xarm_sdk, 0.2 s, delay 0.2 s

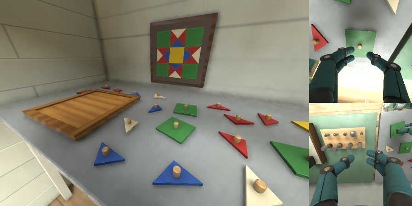R 374 -541 296, -1 0 -100, 0 100 0, 28, tips 0 -23 145, 12 22 147, -12 22 147. L 320 -289 62, 0 1 -100, 21 -98 -1, 29, tips 0 24 146, 12 -22 147, -12 -22 147. Base. Camera 184 40 209, 82 40 -41, 44 -90 0
right.set_servo_cartesian([374.3, -541.3, 296.3, -179.8, -0.8, 179.9])
right.set_gripper_position(191)
right.move_thumb(0.0, -23.3, 145.1)
right.move_index(11.5, 22.1, 146.5)
right.move_middle(-11.5, 22.1, 146.5)
left.set_servo_cartesian([319.5, -289.2, 61.5, -179.5, 0.0, 12.2])
left.set_gripper_position(195)
left.move_thumb(0.0, 23.5, 145.6)
left.move_index(11.5, -22.5, 146.6)
left.move_middle(-11.5, -22.5, 146.6)
base.move(0.0, 0.0, 0.0)

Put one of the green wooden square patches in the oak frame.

right.set_servo_cartesian([374.6, -540.7, 296.4, -179.8, -0.8, 179.9])
right.set_gripper_position(193)
right.move_thumb(0.0, -23.8, 145.1)
right.move_index(11.5, 22.5, 146.6)
right.move_middle(-11.5, 22.5, 146.6)
left.set_servo_cartesian([323.1, -289.1, 56.5, -180.0, -0.1, 12.2])
left.set_gripper_position(180)
left.move_thumb(0.0, 21.0, 145.6)
left.move_index(11.5, -20.2, 146.7)
left.move_middle(-11.5, -20.2, 146.7)
base.move(-0.1, 0.2, 0.0)
